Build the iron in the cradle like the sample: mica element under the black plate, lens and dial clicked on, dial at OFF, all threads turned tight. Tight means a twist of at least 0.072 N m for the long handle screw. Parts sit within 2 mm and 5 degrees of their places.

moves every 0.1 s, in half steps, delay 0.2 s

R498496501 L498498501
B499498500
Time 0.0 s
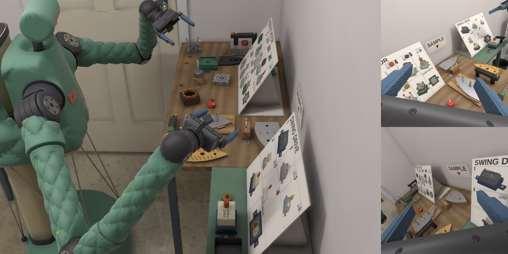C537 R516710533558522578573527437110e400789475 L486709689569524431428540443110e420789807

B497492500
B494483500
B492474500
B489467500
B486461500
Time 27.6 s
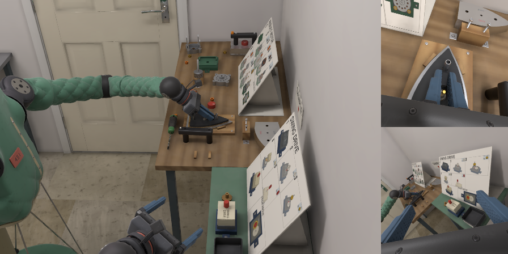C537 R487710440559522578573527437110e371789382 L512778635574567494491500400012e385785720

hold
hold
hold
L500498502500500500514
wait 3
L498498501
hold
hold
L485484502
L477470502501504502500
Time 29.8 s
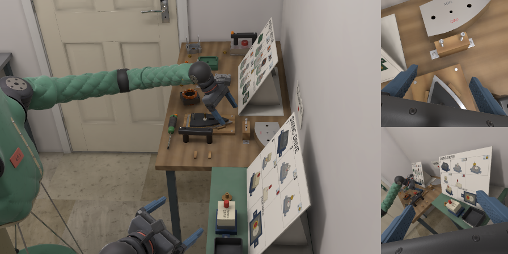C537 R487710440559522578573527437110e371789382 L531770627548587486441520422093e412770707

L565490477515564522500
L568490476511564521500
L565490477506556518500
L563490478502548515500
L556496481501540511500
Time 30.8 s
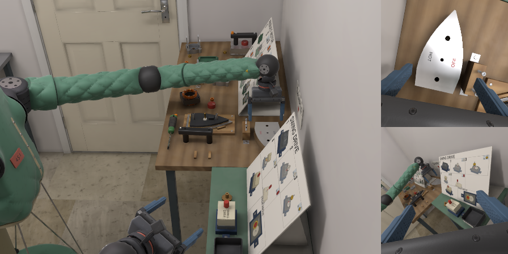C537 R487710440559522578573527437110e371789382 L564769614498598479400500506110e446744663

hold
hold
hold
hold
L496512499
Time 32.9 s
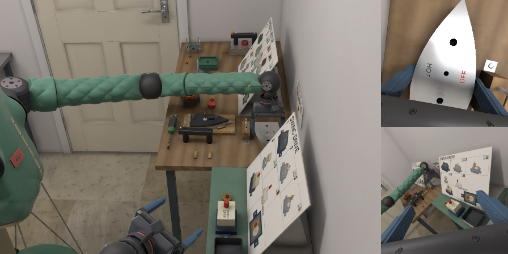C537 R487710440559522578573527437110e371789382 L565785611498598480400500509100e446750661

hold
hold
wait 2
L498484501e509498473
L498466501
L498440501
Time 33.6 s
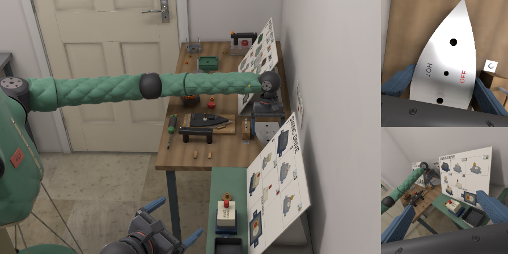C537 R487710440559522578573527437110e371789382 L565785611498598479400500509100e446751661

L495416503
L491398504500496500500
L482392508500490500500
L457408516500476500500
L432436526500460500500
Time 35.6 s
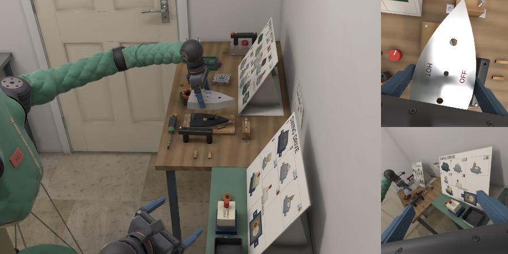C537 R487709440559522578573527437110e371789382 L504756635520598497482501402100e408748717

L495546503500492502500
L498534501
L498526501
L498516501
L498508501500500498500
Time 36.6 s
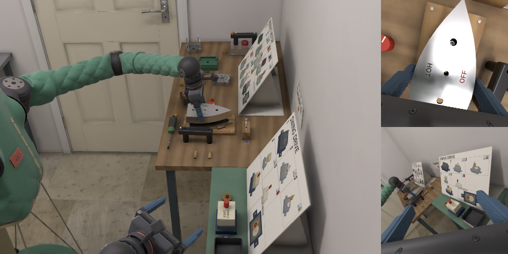C537 R487710440559522578573527437110e371789382 L502773636520598499492501400100e403754720

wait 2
L498498501
L497500503499502498500
L497502503
L498504501
L498506501
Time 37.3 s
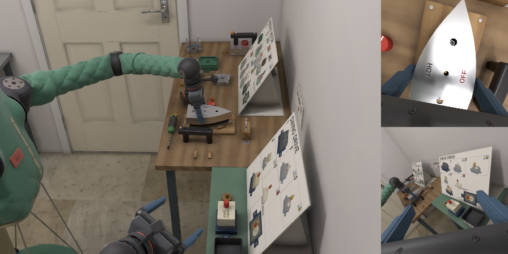C537 R487710440559522578573527437110e371789382 L502774636521598499491501400100e402755720

L500508502
L500508502
L498508501
L498508501
L498510501
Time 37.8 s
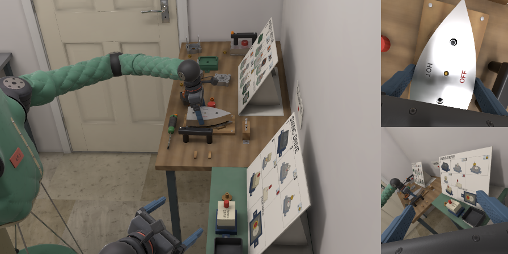C537 R487710440559522578573527437110e371789382 L502776636521598498491500400100e402756720

L498510501
L497508503
L497504503
hold
hold
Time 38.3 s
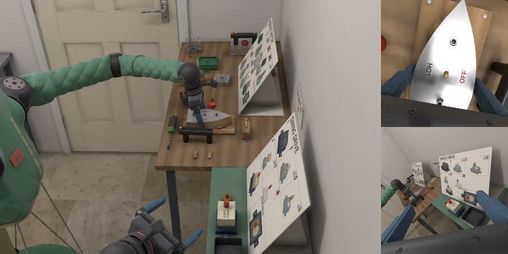C537 R487710440559522578573527437110e371789382 L502779636521598498491500400100e401757721

L500498502500500500500
hold
hold
hold
hold
hold
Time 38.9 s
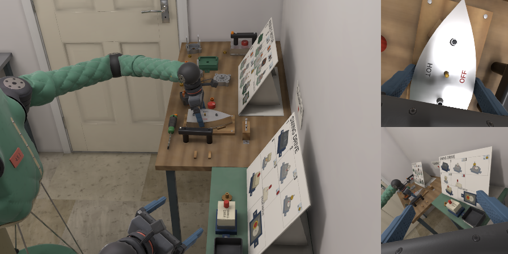C537 R487710440559522578573527437110e371789382 L502779636521598498491500400100e401757721

L498498501500500500510
hold
hold
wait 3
L495482503
L493466504500498498500
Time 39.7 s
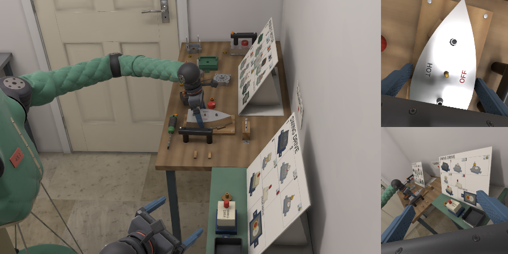C537 R487709440559522578573527437110e371789382 L502779636521598498491500400110e401757721

L490454514503490495500
L491456527504482491484
L500466543505472487500
L505484557509464482466
L508494566510458478500
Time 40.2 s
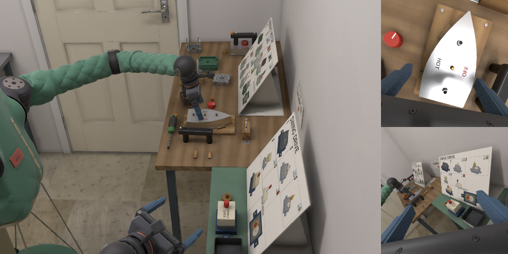C537 R487710440559522578573527437110e371789382 L500770640526596503501503400109e400754722

L507498570509454473483
L506500565507458471500
L508506560505464472493
L510514552503470478500
L510520544502478484500
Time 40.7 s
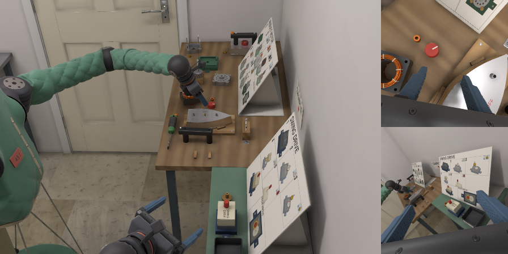C537 R487709440559522578573527437110e371789382 L503770657542587523540505409054e392753728

L511520530501486488500
L508516518499492494500
L503508511
L499500504500500498500
L498498501
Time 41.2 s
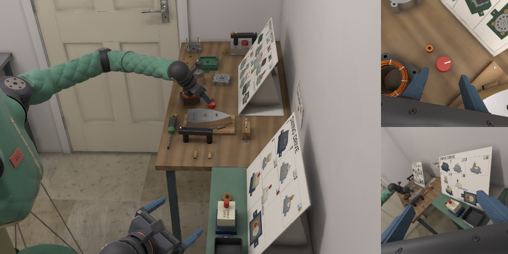C537 R487710440559522578573527437110e371789382 L506775666548582531554500416054e387756730

hold
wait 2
L498498500
hold
hold
L500498502
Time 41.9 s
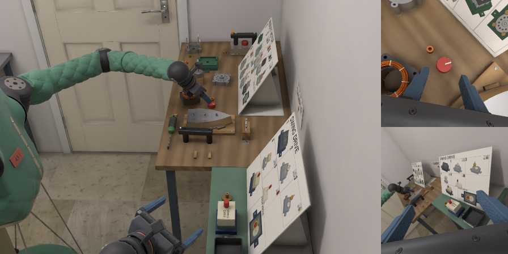C537 R487709440559522578573527437110e371789382 L506775666548582531554500416054e387756731

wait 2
L505510505
L513522514
L518532517500498500500
L520534517
L517528515500500500500
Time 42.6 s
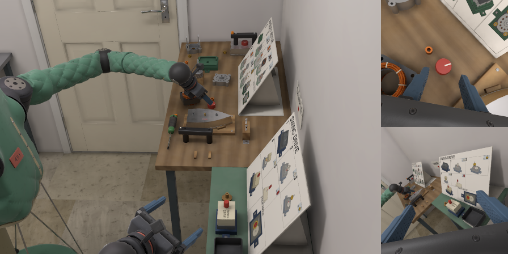C537 R487709440559522578573527437110e371789382 L508778667548582531554500416054e387757730

L512520511
L508516508
L507512506
L503506505
hold
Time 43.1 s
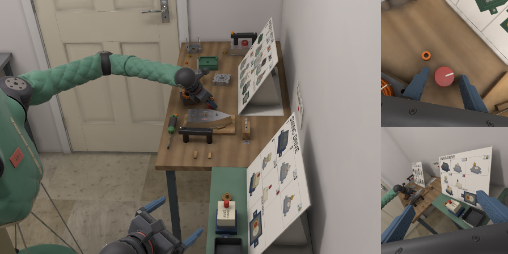C537 R487709440559522578573527437110e371789382 L512785670548582532555500416054e387759729

hold
hold
L500498502500500500460
L500498502500500500460
L498498500500500500460
L498498500500500500463
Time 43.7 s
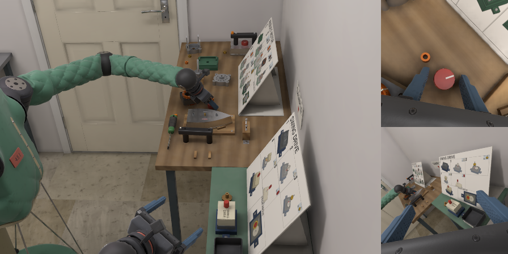C537 R487709440559522578573527437110e371789382 L513786671548582532555500416048e387760729

hold
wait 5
L498486500500502500500e507494498
L497474497500506500500
L496460493498512500500
L495452486498520500500
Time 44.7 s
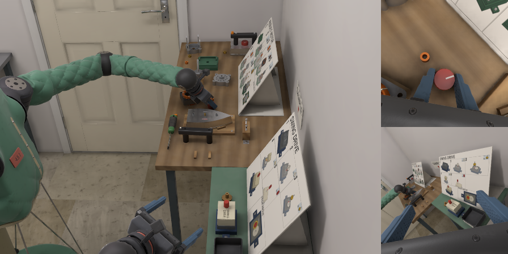C537 R487710440559522578573527437110e371789382 L513786670548582532554501416034e387759729

L495448478500530500500
L495450472500538500500
L494450466500548500500
L491454461498552500500
L489460454498554500500
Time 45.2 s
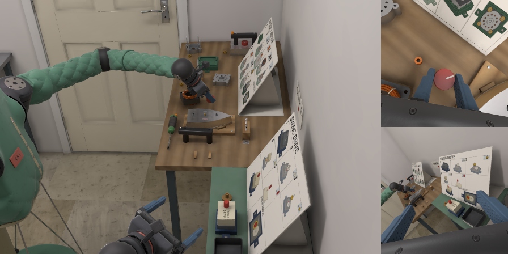C537 R487709440559522578573527437110e371789382 L512774665554582520533501406034e386754731

L487470452498556500500
L486482447500554500500e502494500
L483490442500554500500
L482494440498550500500
L481496444498544500500
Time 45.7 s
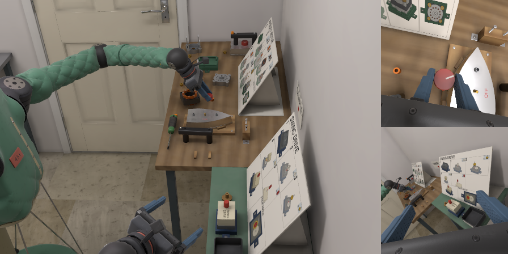C537 R487709440559522578573527437110e371789382 L510765652556582491483501401034e383751734

L483500451498536500500
L485504459500528500500
L489506470500520500500
L492504482500510500500
L496504491498506500500
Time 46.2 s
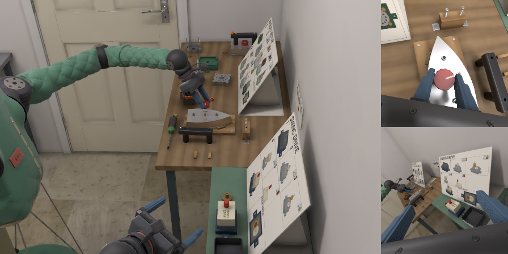C537 R487709440559522578573527437110e371789382 L506765638549582471448501415034e385752732

L497506495
L498508500
L498506501
L498506501
L498506501
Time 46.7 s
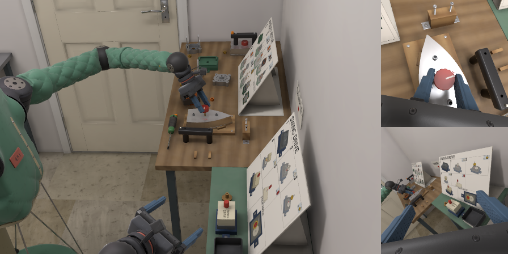C537 R487709440559522578573527437110e371789382 L505768635547582467443500418034e385754732

hold
hold
hold
L498498500502500500500
L500498500
L500502500
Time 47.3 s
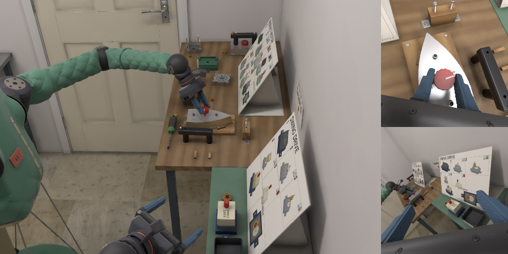C537 R487709440559522578573527437110e371789382 L505769635547582467443500418034e385754732

L500506502
L498508501
L498508501
L498508501
L498510501
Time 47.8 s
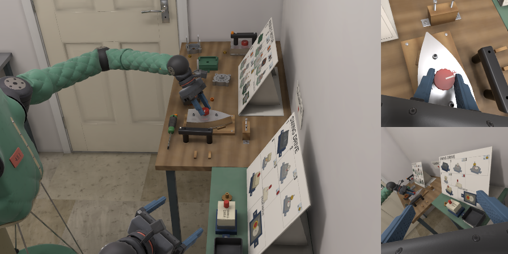C537 R487709440559522578573527437110e371789382 L505771635547582468443501418034e385755732

L498510501
L498510501
L498510501
L498514501
L498518501501500502500
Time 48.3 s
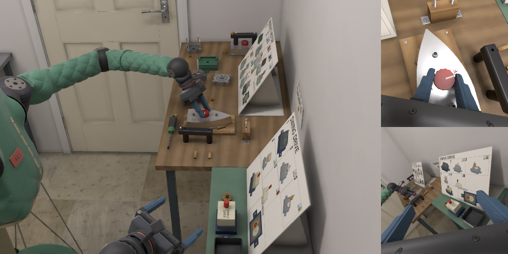C537 R487709440559522578573527437110e371789382 L505773635547582468443501418034e385756732

hold
hold
L498512501
L498506501
L498502501
L498496501
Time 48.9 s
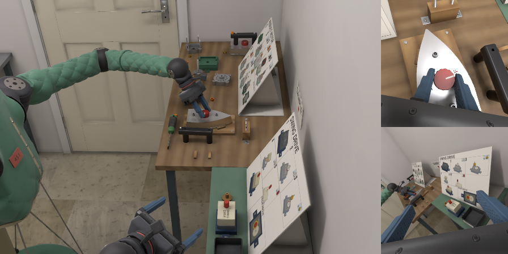C537 R487710440559522578573527437110e371789382 L505773635548582468443501418034e384756732

hold
hold
L498496501500498500516
hold
hold
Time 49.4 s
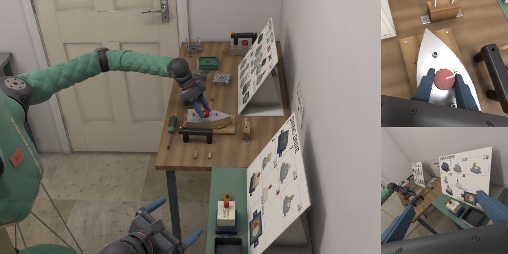C537 R487710440559522578573527437110e371789382 L505773635547582468443501418034e385756732

hold
hold
hold
L490484506
L480468507
L466460496499492496500
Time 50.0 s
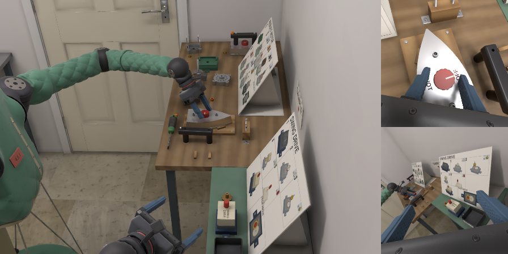C537 R487709440559522578573527437110e371789382 L505773635547582469444501417050e385756732

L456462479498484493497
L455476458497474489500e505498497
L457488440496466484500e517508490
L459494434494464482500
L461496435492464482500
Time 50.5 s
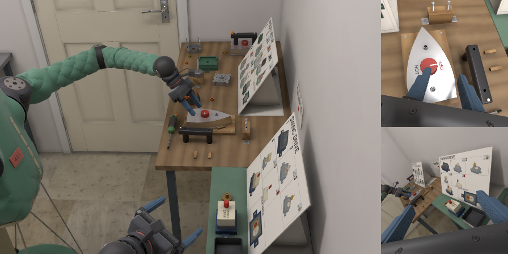C537 R487709440559522578573527437110e371789382 L495765629557578475457503410047e382753734

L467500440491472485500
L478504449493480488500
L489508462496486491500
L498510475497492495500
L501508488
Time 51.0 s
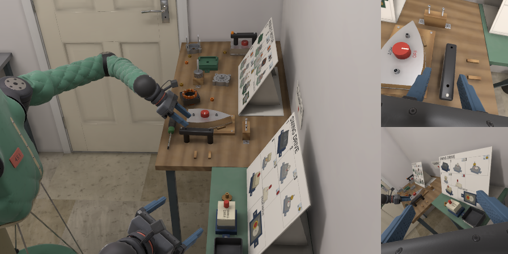C537 R487710440559522578573527437110e371789382 L487766612572568488483501402047e390760728

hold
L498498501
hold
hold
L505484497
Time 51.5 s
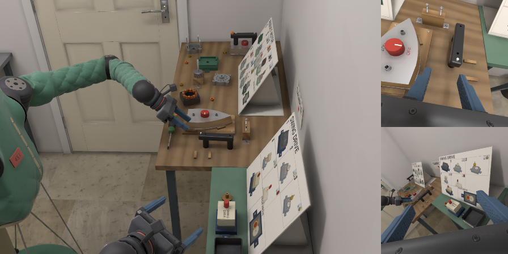C537 R487709440559522578573527437110e371789382 L488767610574567489485500401047e393762725

L512470493
L526454486
L540446479e551484467
L560470467e561494453
L574500461e563510444
